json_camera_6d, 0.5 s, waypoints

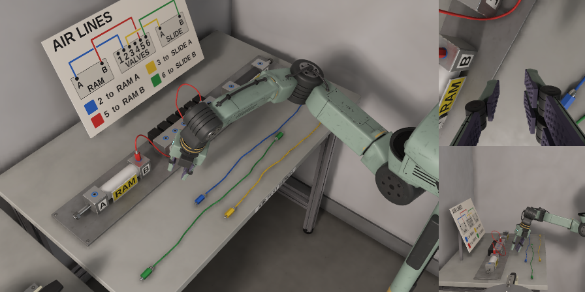R -107 59 1280, -29 46 84, 93 33 14, 28. Base. Camera 1879, 0 -69 -72
{"arm": {"position": [-0.107, 0.059, 1.280], "rotation": [0.211, -0.827, 0.520, 0.934, 0.329, 0.144], "gripper": 0.028}, "base": [0.000, 0.000, 0.000]}

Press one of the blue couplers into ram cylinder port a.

{"arm": {"position": [-0.046, 0.110, 1.292], "rotation": [0.630, -0.562, 0.536, 0.776, 0.454, -0.437], "gripper": 0.028}, "base": [0.000, 0.000, 0.000]}
